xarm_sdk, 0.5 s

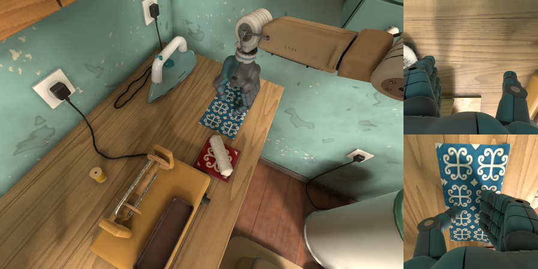R 519 -566 30, -1 2 -100, -100 1 1, 45, tips 0 -37 180, 43 34 184, 14 34 184, -14 34 184, -43 34 184. L 663 242 76, 1 0 -100, 0 -100 0, 156, tips 0 97 180, 43 -93 183, 14 -93 183, -14 -93 183, -43 -93 183. Camera 443 -73 558, 17 -48 -86, -89 -44 7
right.set_servo_cartesian([518.6, -566.3, 29.9, 179.4, 0.9, -90.6])
right.set_gripper_position(243)
right.move_thumb(0.0, -36.6, 180.3)
right.move_index(42.7, 34.0, 183.8)
right.move_middle(14.2, 34.0, 183.8)
right.move_ring(-14.2, 34.0, 183.8)
right.move_little(-42.7, 34.0, 183.8)
left.set_servo_cartesian([663.3, 241.8, 76.4, 180.0, -0.7, -0.2])
left.set_gripper_position(850)
left.move_thumb(0.0, 96.6, 180.2)
left.move_index(42.7, -93.4, 183.4)
left.move_middle(14.2, -93.4, 183.4)
left.move_ring(-14.2, -93.4, 183.4)
left.move_little(-42.7, -93.4, 183.4)

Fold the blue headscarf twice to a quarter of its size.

right.set_servo_cartesian([520.2, -565.5, 31.9, 179.4, 0.8, -90.5])
right.set_gripper_position(250)
right.move_thumb(0.0, -37.1, 180.3)
right.move_index(42.7, 34.1, 183.8)
right.move_middle(14.2, 34.1, 183.8)
right.move_ring(-14.2, 34.1, 183.8)
right.move_little(-42.7, 34.1, 183.8)
left.set_servo_cartesian([662.6, 242.6, 76.6, 180.0, -0.7, -0.1])
